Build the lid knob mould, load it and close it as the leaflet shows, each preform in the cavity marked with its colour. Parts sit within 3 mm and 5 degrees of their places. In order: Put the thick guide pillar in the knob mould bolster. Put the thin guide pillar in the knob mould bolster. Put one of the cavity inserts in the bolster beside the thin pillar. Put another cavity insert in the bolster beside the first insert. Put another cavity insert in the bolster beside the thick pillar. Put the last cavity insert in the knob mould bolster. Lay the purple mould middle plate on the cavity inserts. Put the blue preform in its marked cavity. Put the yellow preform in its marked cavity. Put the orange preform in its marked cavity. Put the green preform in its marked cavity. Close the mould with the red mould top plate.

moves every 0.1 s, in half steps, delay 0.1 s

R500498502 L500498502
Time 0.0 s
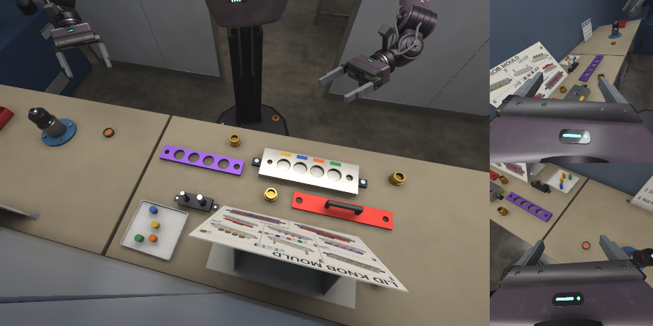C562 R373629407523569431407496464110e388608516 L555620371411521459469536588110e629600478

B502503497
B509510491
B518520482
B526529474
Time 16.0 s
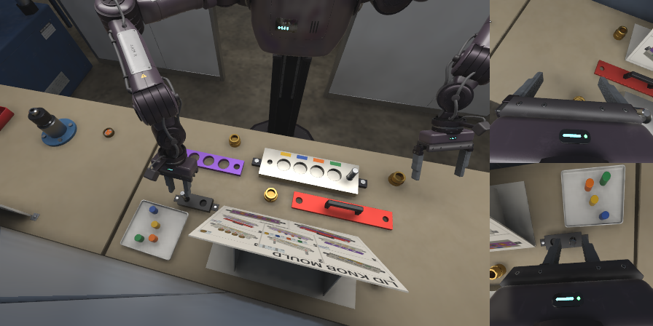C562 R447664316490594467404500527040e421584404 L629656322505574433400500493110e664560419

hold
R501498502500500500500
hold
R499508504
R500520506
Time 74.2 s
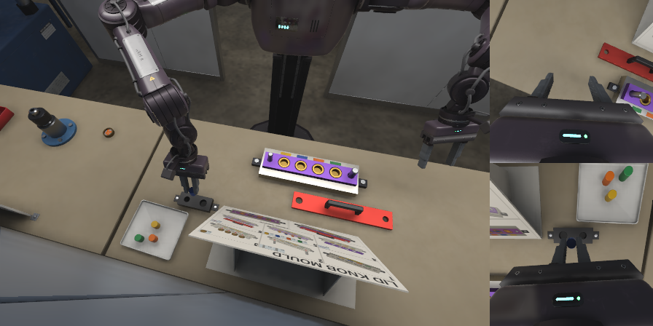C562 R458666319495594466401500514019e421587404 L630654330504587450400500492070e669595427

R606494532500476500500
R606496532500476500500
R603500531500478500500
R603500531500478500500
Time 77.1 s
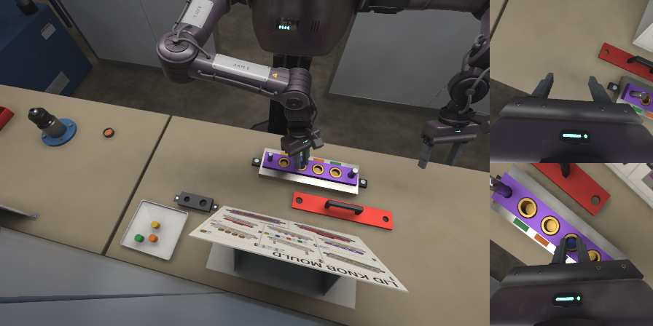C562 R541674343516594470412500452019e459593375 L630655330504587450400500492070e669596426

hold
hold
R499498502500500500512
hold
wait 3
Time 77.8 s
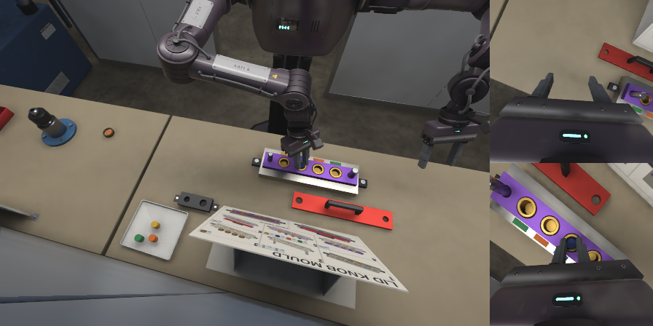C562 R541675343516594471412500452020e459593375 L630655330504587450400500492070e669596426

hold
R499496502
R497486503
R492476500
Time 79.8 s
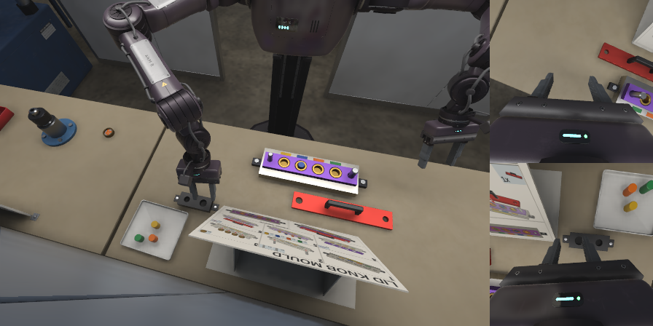C562 R462666312497593463400501509043e425588399 L630654330504586450400500492070e669596427

R395506463502522499500
R398510467502522501500
R403512467502522501500
R409516468502520499500
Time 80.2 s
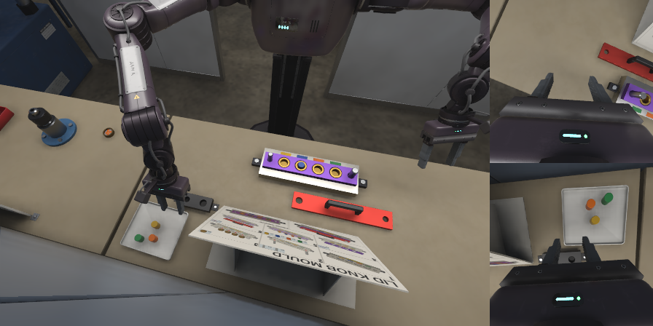C562 R439668303491594466403500526043e426587398 L630655330504586450400500492070e669596427

R425522474500516500500
R444524482500512500500
R467522492500508500500
R487516497498504501500
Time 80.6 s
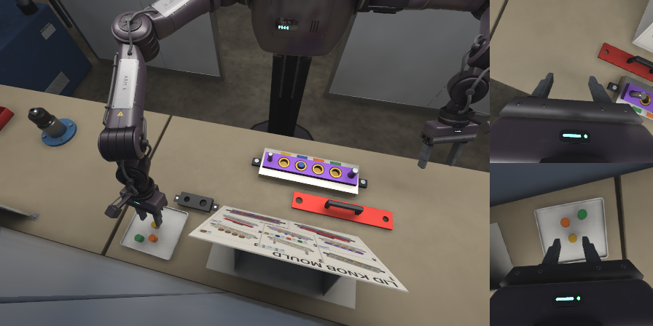C562 R424674297488594469407501537043e431591392 L630655330504587450400500492070e669596427

R496508501
hold
hold
R502512499501502502500
R501524498
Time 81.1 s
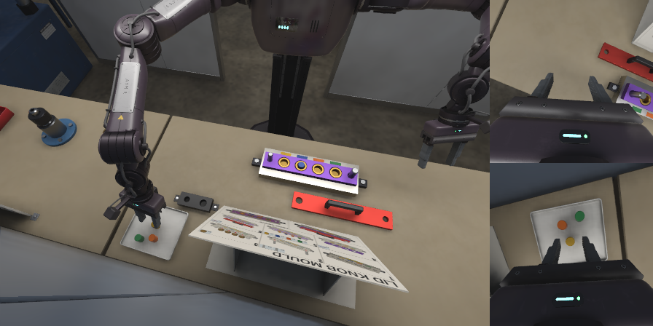C562 R423675297488594468407501537043e432591392 L630654330504586450400500492070e669596427

R502526499
R501520502500500500472
R501512504
R499504504
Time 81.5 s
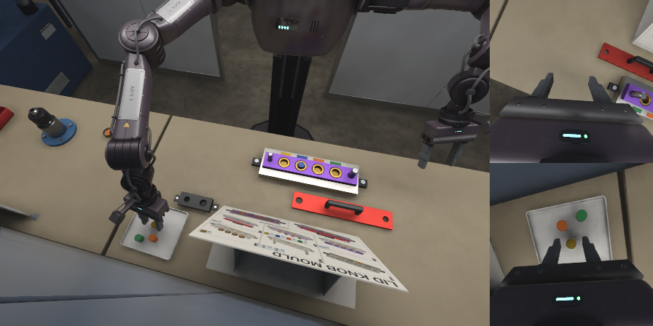C562 R424681296487594469408500538043e434594390 L630655330504587450400500492070e669596427

hold
hold
hold
hold
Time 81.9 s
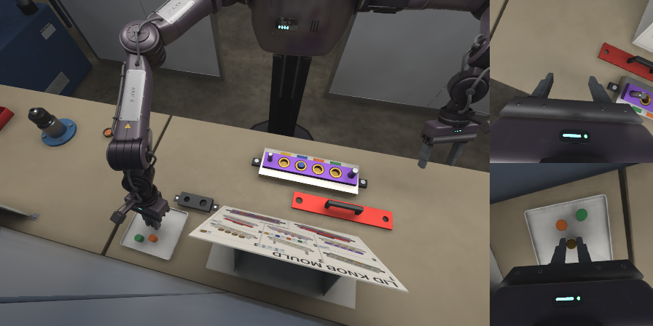C562 R424682297487594469408500538020e434594390 L630654330504586450400500492070e669596427

hold
R501498502500500500494
hold
hold
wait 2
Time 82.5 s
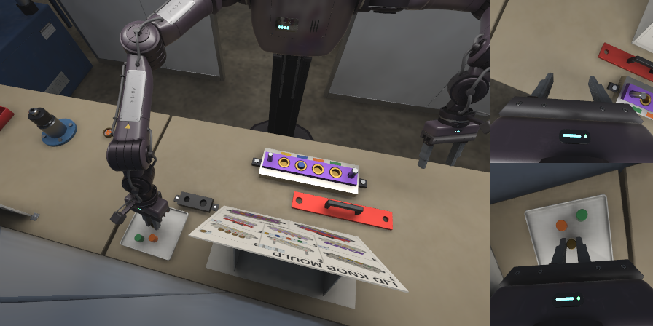C562 R424682296487594469408499538019e434594390 L630655330504586450400500492070e669596427

hold
R499498504
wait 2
R501488504
R502472506498498501500
R508450508498492501500
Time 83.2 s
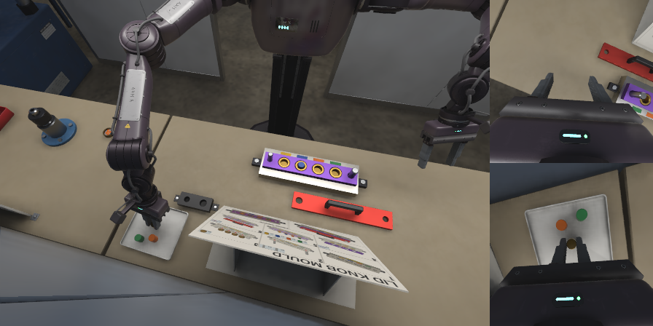C562 R424681297487594469408499538019e434594390 L630655330504587450400500492070e669596427

R520432513500488500500
R540426520500484500500
R559430528498480501500
R573442535498476501500
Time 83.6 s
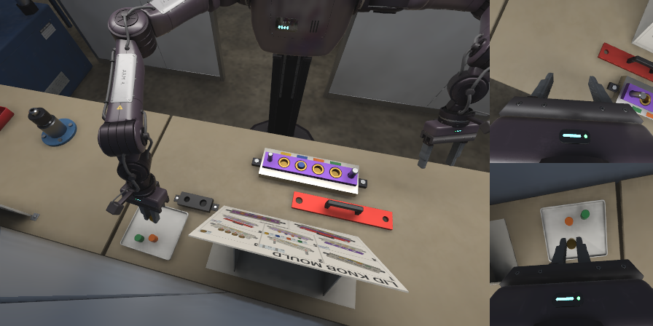C562 R431665300490594466404499528019e427586397 L630654330504586450400500492070e669596427

R580452539498474499500
R588466543496474499500e482484525
R592474542494472500500
R592482544496472499500
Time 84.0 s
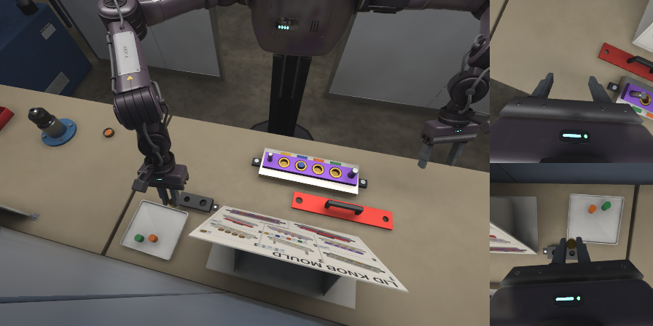C562 R447657307495593462401500511019e423583402 L630655330504587450400500492070e669596427

R594488544498472499500
R594492544498472499500
R593494546498472501500
R593498546500472500500
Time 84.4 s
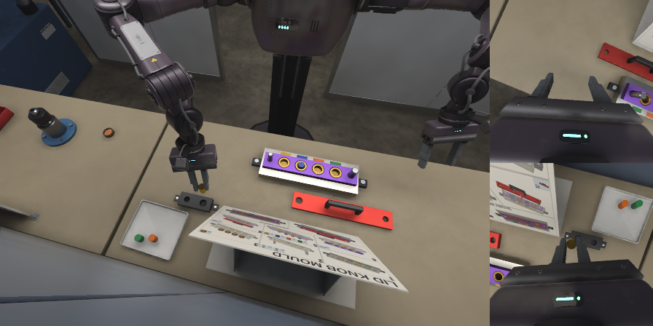C562 R468654317504591459401500489019e421583404 L630654330504587450400500492070e669596427

R593500546502472499500
R593502548504472499500e520492474
R593506548504472501500
R593508548504472501500
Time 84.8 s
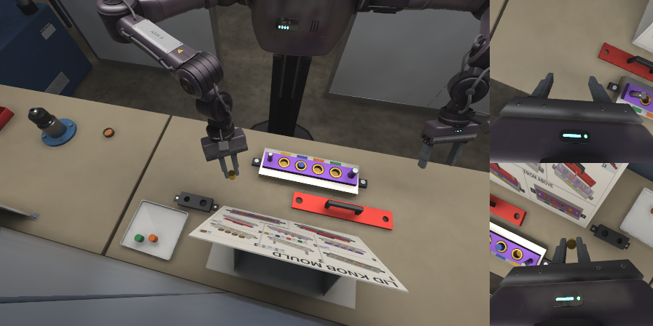C562 R489654327512592462405500468019e424582400 L630654330504586450400500492070e669596427

R591510549504472501500
R591514547505472503500
R588520545505472503500
R581526543504474501500
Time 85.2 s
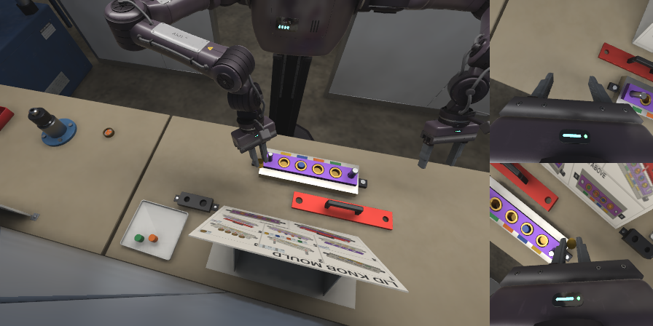C562 R513657338519593470416499446019e435583389 L630655330504587450400500492070e669596427

R572534539502478499500
R553538530500482500500
R532538521500486500500
R515530511
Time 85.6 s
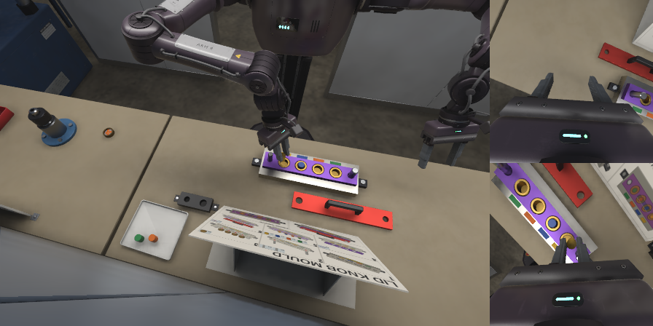C562 R527665345522594475426499433019e442587383 L631655330504587450400500492070e669596427

R503520505500498500500
R499510504500498500500
hold
hold
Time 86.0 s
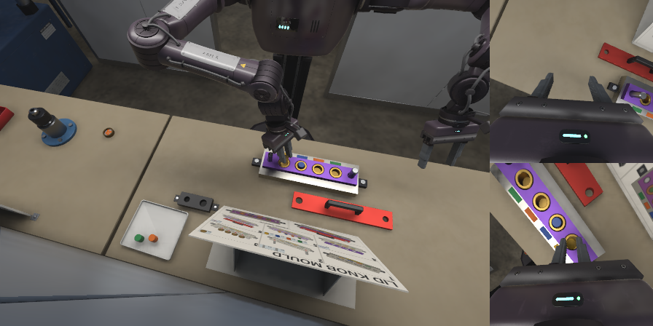C562 R528669346523594475427500431019e443589383 L630655330504587450400500492070e669596427

hold
hold
hold
R498498501
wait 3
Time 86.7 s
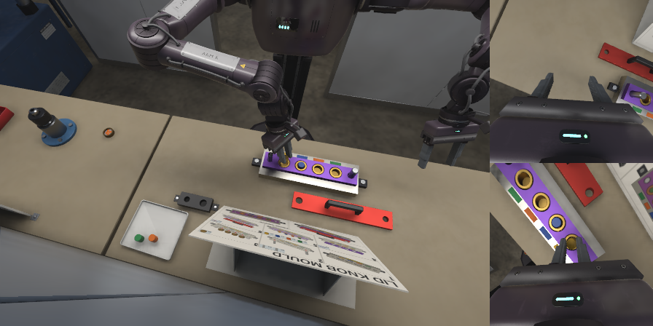C562 R528669346523594475427500431019e443589383 L630655330504587450400500492070e669596427

R497502503
R495508503499500498500
R495512505
R497514503
R498514501
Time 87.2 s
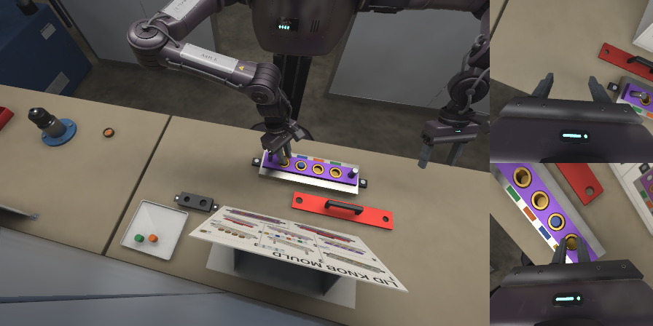C562 R528671346524594475427500431019e442590384 L630655330504587450400500492070e669596427

R499516502
R499514502
R499510502
hold
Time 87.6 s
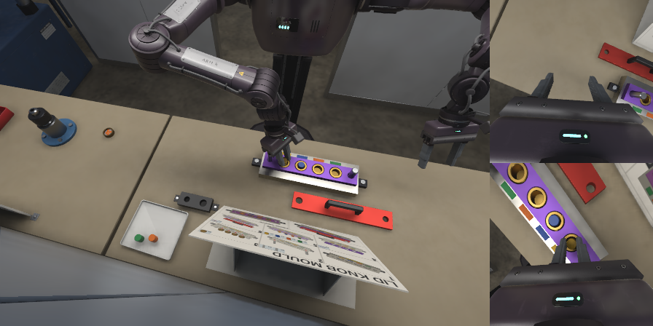C562 R528674346524594475427500431019e442592384 L630655330504587450400500492070e669596427

hold
hold
R499498502500500500512
hold
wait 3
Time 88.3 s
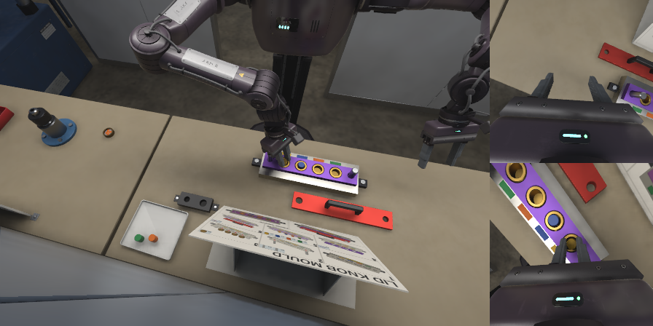C562 R528675346524594475427500431020e442592384 L630655330504587450400500492070e669596427

hold
R499492502e501490498
R497480503
R484472494499506498500
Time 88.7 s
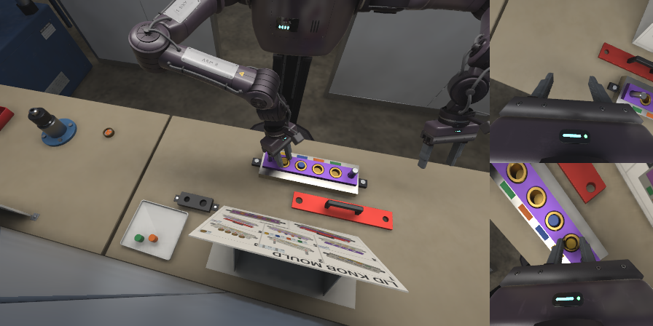C562 R528674346524594475428500431031e442591384 L630655330504587450400500492070e669596427

R457470476498520499500
R435474463498530499512
R423484458497534497500
R418488453495536497500
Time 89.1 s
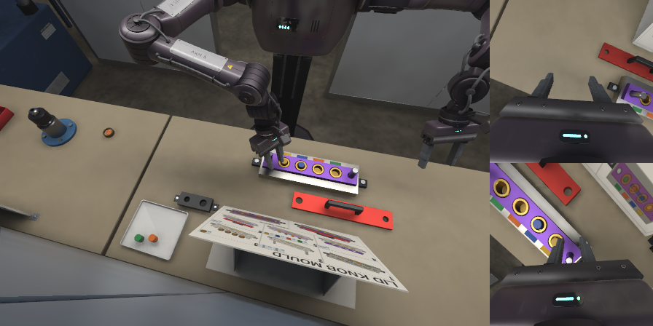C562 R518668340520593470417500444031e437588387 L630655330504586450400500492070e669596427

R418490453493536498500
R420494453493536498500
R420496453496536499500
R418496453496538499500
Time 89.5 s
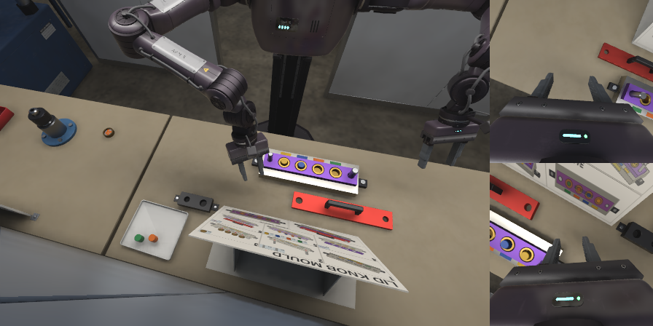C562 R499667329513592462405500470043e429588394 L630654330504586450400500492070e669596427

R416496456494538500500e487496514
R416498456494536500500e490496511
R416496456496536499500e495496505
R416498456496536501500
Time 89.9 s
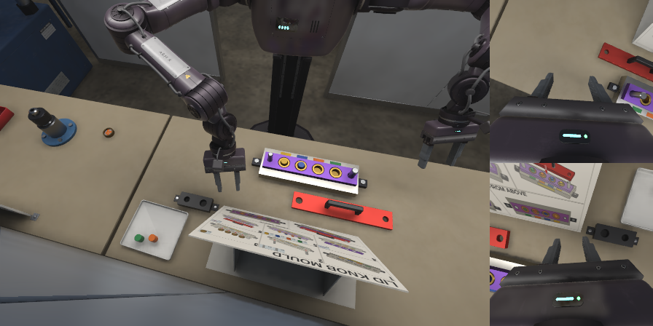C562 R481666318501590456400500498043e426588397 L630655330504587450400500492070e669596427

R416498456496536501500
R416500456498538501500
R416500456498538501500
R417502458498536501500
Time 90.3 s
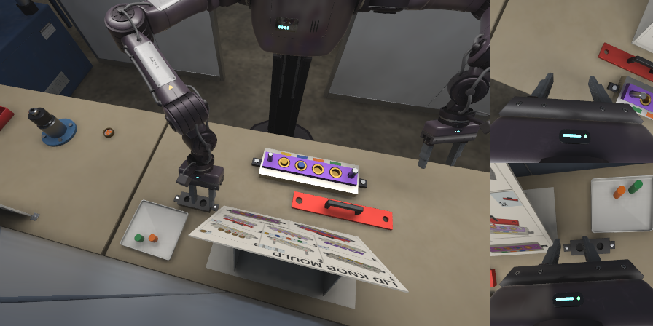C562 R462666307488589456404500527043e427588397 L630655330504586450400500492070e669596427

R415504458498536501500
R417504460500538500500
R417506460501538502500
R419510459499536502500
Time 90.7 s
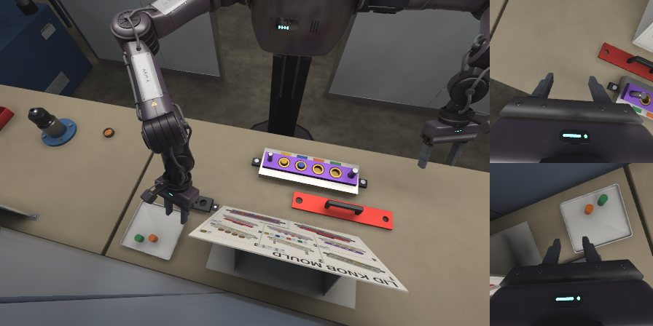C562 R443667297476589462415500553043e431589392 L630654330504586450400500492070e669596427

R422514462498534501500
R431518466498530501500
R445522473499524502500
R465522484499518502500
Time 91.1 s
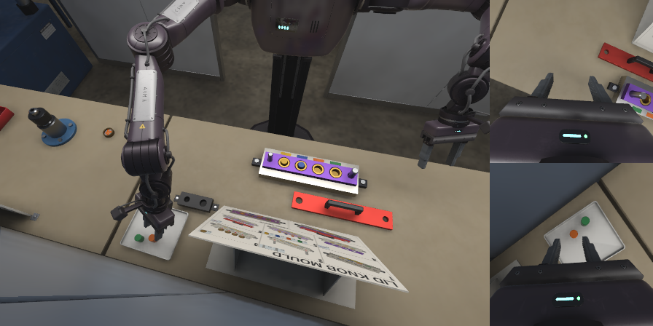C562 R427671289467589468431500572043e441592384 L630655330504587450400500492070e669596427

R482518494499510502500
R492514500498504501500
hold
hold
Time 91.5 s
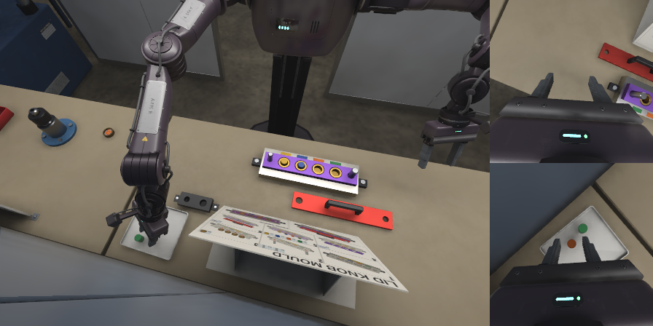C562 R423675287464588470436500577043e449595380 L630655330504587450400500492070e669596427

hold
hold
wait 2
R502498506
hold
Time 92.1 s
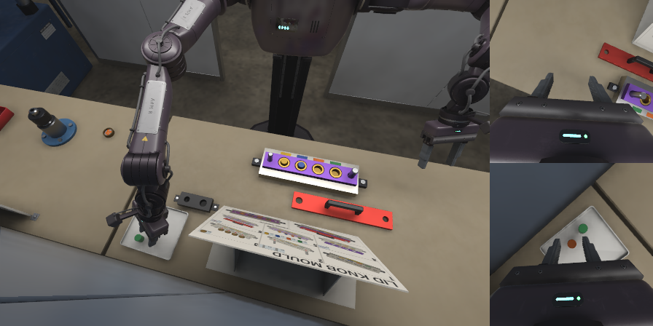C562 R423675286464588470436500577043e449595380 L630655330504587450400500492070e669596427

hold
hold
R501512504
R502524506500502500500
R502526506
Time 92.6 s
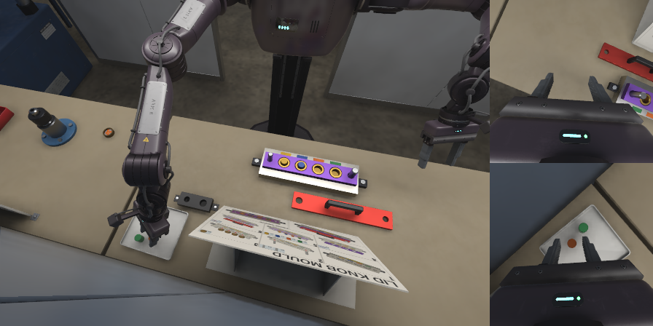C562 R424677287464588470436500577043e449596380 L630655330504586450400500492070e669596427

R499520504501500502472
R499512504
R500506506
hold
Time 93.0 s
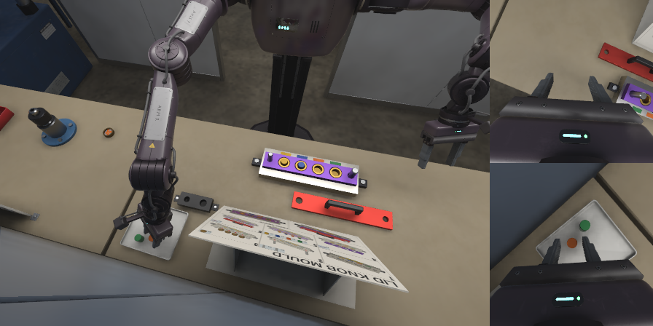C562 R424681287463588471437499577043e452599379 L630655330504587450400500492070e669596427

hold
R499498504
hold
hold
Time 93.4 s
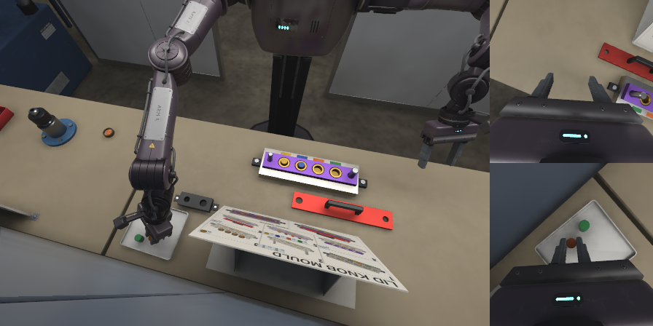C562 R424682287463588471437500577019e452599379 L630655330504586450400500492070e669596427

R500498506499500498495
hold
hold
hold
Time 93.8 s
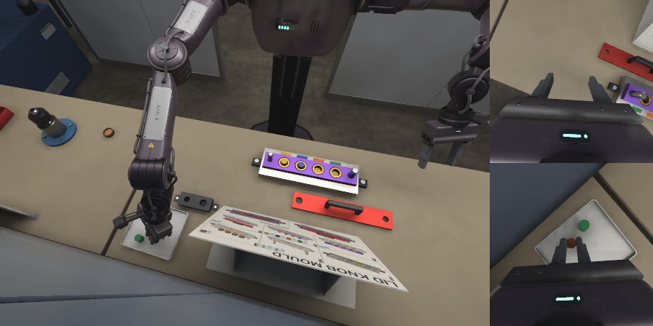C562 R424682287464588470437500577019e451599379 L630655330504586450400500492070e669596427

R501486504
R503470505500498500500
R515448511500490500500
R531432517500484500500
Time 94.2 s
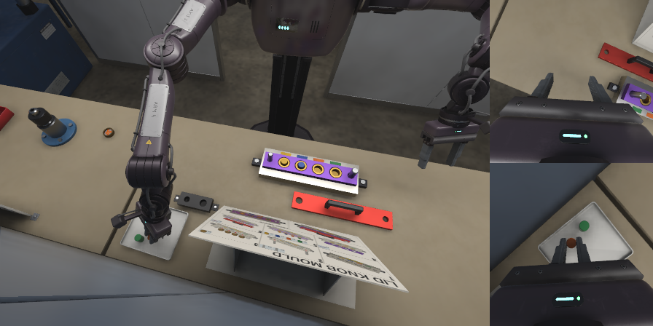C562 R425677287464588470435500576019e450597380 L630655330504587450400500492070e669596427

R555430527498480501500
R577440534498474501500
R590454537499470502500e469472523
R596464537499470502500
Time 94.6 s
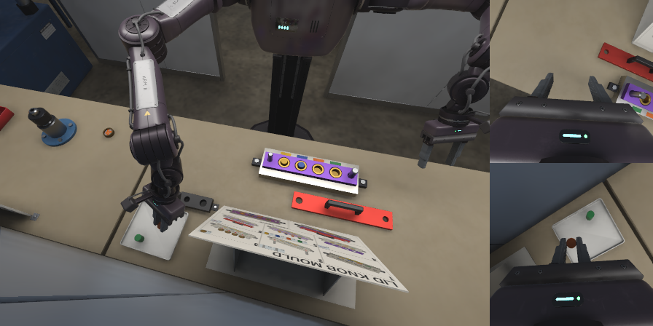C562 R439663293469587462423500564019e437589387 L630654330504586450400500492070e669596427

R597474539498470501500
R599482538498468501500
R599486540498468501500
R599488540496468501500
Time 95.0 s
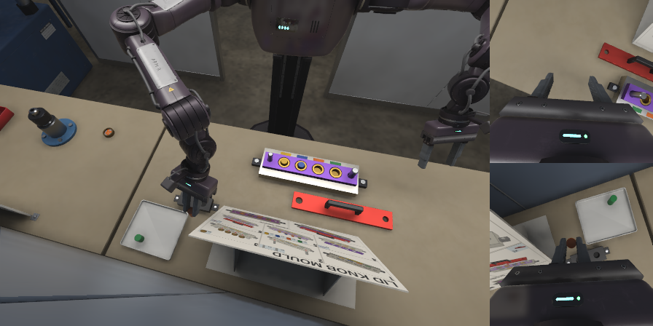C562 R461658301478586455410500543019e432585391 L630655330504587450400500492070e669596427

R601492540498468501500
R601494540498468501500
R602496542500468500500e517496485
R602498544499468498500e518494481
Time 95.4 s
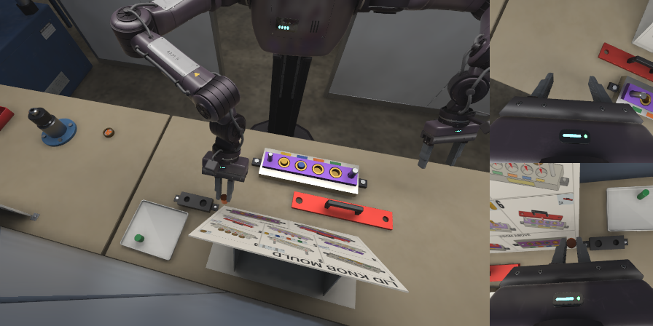C562 R484656309489585449402499520019e433585391 L630655330504587450400500492070e669596427

R602500544501468498500
R600502544502468499500
R598502543502468499500
R598504543504468499500
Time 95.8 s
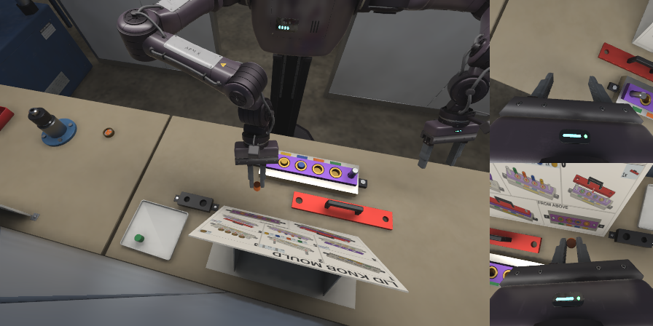C562 R507656319502586448400500495019e438585386 L630655330504587450400500492070e669596427

R600506544504468501500
R600506544504470501500
R601510546504470501500
R598514545504468499500
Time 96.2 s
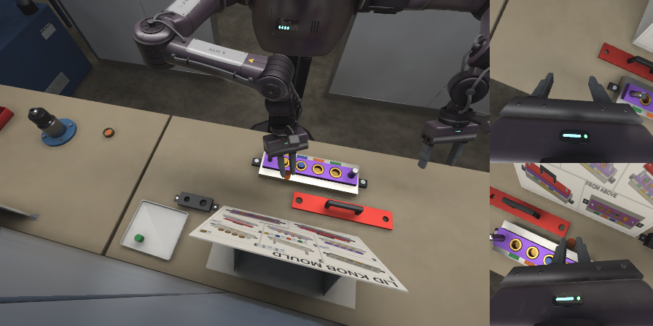C562 R530658328514587453404500471019e448586380 L630655330504587450400500492070e669596427

R592520542502470499500
R585524540500472500500e555506480
R568528532500476500500e544510485
R547530523500484500500
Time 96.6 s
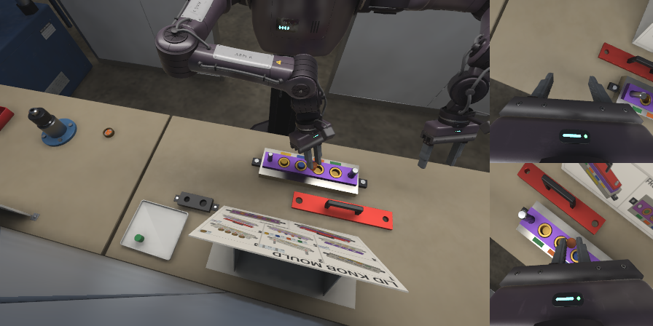C562 R550663337523588459413500450019e460588375 L630655330504587450400500492070e669596426

R526526514500490500500
R508520508
R499508504499498498500
hold
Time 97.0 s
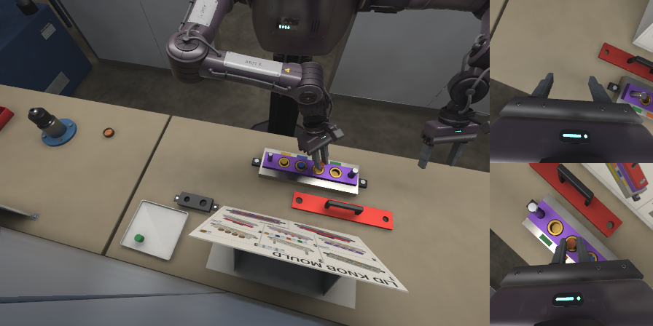C562 R555669339526588461417500445019e465591374 L630655330504587450400500492070e669595426

hold
hold
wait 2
R498498501
hold
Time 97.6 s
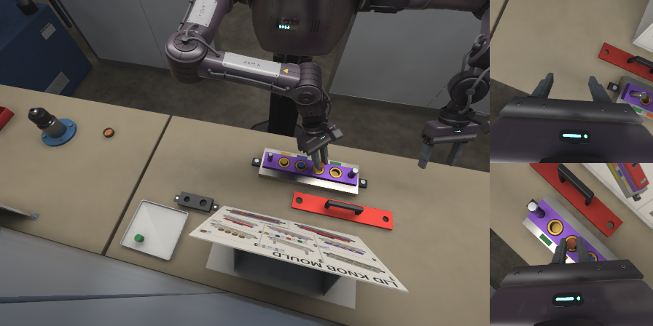C562 R555669339526588461417500445019e464592374 L630655330504587450400500492070e669595427

hold
hold
R497504505
R497510505502500499500
R497512505
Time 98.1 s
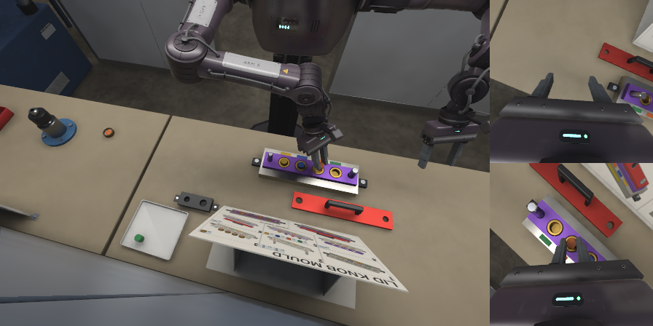C562 R555669339526588461417500445019e464592374 L630655330504586450400500492070e669595427

R497514503
R497516503
R499516502
R499512502
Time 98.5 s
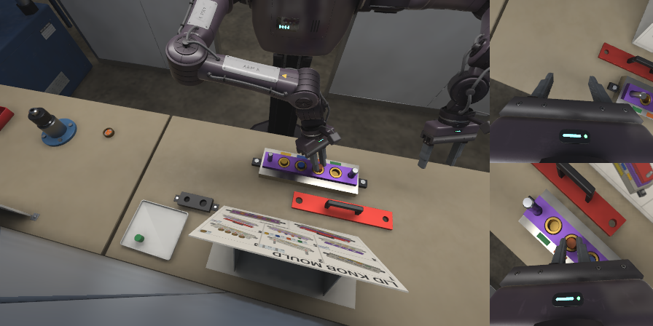C562 R555673339526589461417500445019e464594374 L630655330504587450400500492070e669595426

R499508502
R499504502
hold
hold
